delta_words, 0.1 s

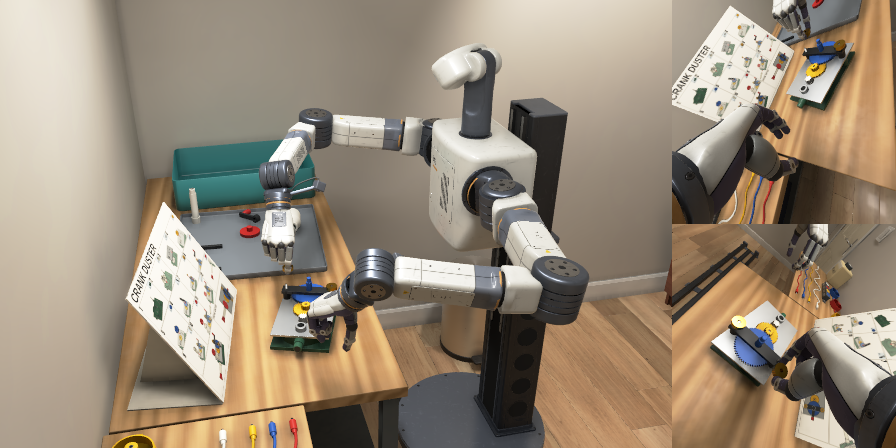R -136 814 1379, 0 100 1, 5 1 -100, 11, tips 15 28 124, 15 63 125, 7 45 62, -10 43 56, -22 42 51. L -20 794 1058, 0 100 0, 78 0 -63, 40, tips 15 -20 124, 23 -75 125, 6 -75 125, -10 -41 65, -22 -39 59. Base. Camera 926, -1 45 89, 100 2 0

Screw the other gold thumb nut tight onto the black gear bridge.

R left 2 near 28 tipaway 0 close 11t501512497i501488497m500499501r500499500l501500500 L up 1 tipaway 0 open 1t500500500i500500500m500500500r500500500l500500499 B500500500
